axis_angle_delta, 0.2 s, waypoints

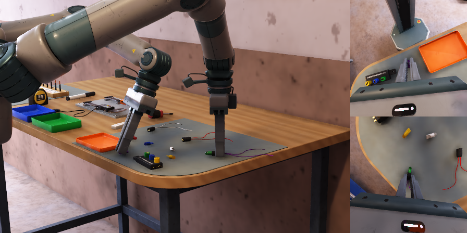R 587 -386 857, 0 0 -100, 75 66 0, 13. L 409 -178 861, -40 14 -91, 34 94 -1, 9. Camera -520 -1438 1333, 65 72 -24, 74 -67 -3

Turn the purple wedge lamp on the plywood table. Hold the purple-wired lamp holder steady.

right position: 0.0 0.1 -0.1; rotation: 0.15 0.05 -0.99 0.1; gripper: 0.0
left position: 0.0 0.0 -0.2; rotation: 0.10 -0.31 -0.94 1.6; gripper: 0.0
